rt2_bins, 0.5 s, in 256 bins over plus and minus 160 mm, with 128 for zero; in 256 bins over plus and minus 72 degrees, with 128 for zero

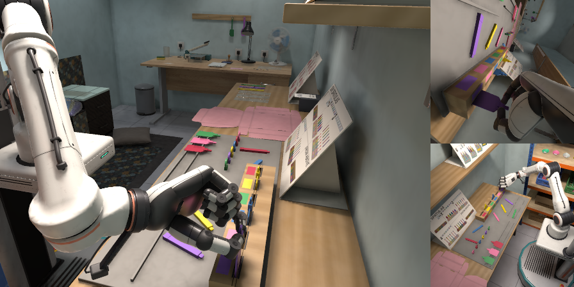R 720 -291 946, 93 2 -36, -1 100 1, 1, tips 25 50 153, 26 81 156, 9 64 89, -14 61 79, -31 59 72. Base. Camera 743 -712 1315, -18 89 -42, 98 21 3

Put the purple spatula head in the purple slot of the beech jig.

0 128 128 110 128 128 128 255 128 128 128 128 128 128 128 128 128 128 128 128 128 128 128 128 128 128
